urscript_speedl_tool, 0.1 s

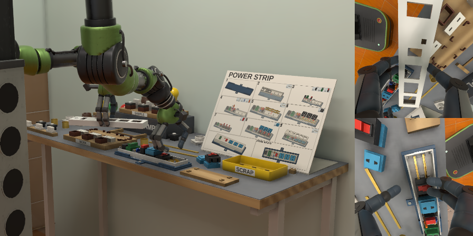R -15 401 1591, 6 100 -6, -77 1 -63, 48, tips 0 -33 130, 12 31 131, -12 32 131. L -238 337 1767, 0 100 -1, 25 1 97, 51, tips 0 33 145, 12 -35 146, -12 -35 146. Base. Camera 444, 0 18 98, 100 0 0

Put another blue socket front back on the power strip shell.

speedl(in_tool([0.068, -0.192, 0.052, -0.11, -0.13, 0.85]), a=5) # right
rq_move(159) # right
set_thumb([0.000, 0.000, 0.000]) # right
set_index([0.000, 0.000, 0.000]) # right
set_middle([0.000, 0.000, 0.000]) # right
speedl(in_tool([0.000, 0.000, 0.000, 0.00, 0.00, 0.00]), a=5) # left
rq_move(181) # left
set_thumb([0.000, 0.000, 0.000]) # left
set_index([0.000, 0.000, 0.000]) # left
set_middle([0.000, 0.000, 0.000]) # left
set_base([0.000, 0.000, 0.00])
